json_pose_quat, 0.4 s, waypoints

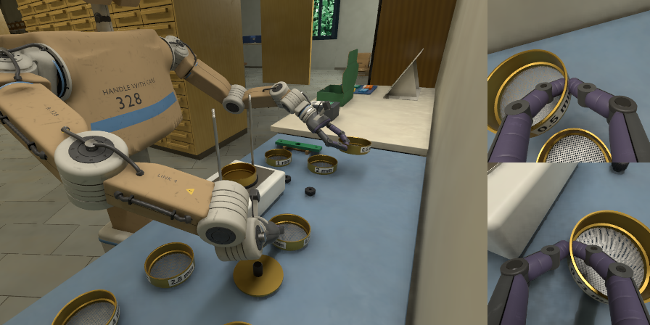R 481 -117 23, -2 82 -57, 99 8 8, 0, tips 0 -5 145, 0 7 146. L 651 231 109, 78 -36 -52, -47 -88 -9, 0, tips 0 5 145, 0 -7 146. Base. Camera 617 -617 461, -31 84 -44, 95 32 -6
{"right": {"position": [0.481, -0.117, 0.023], "rotation": [0.314, -0.587, -0.664, -0.341], "gripper": 0.000, "thumb": [0.000, -0.005, 0.145], "index": [0.000, 0.007, 0.146]}, "left": {"position": [0.651, 0.231, 0.109], "rotation": [0.082, 0.839, -0.231, 0.485], "gripper": 0.000, "thumb": [0.000, 0.005, 0.145], "index": [0.000, -0.007, 0.146]}, "base": [0.000, 0.000, 0.000]}

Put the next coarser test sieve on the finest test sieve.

{"right": {"position": [0.480, -0.117, 0.024], "thumb": [0.000, 0.020, 0.128], "index": [0.000, -0.031, 0.118]}, "left": {"position": [0.651, 0.231, 0.110], "rotation": [0.082, 0.839, -0.231, 0.486], "thumb": [0.000, -0.020, 0.128], "index": [0.000, 0.032, 0.117]}}
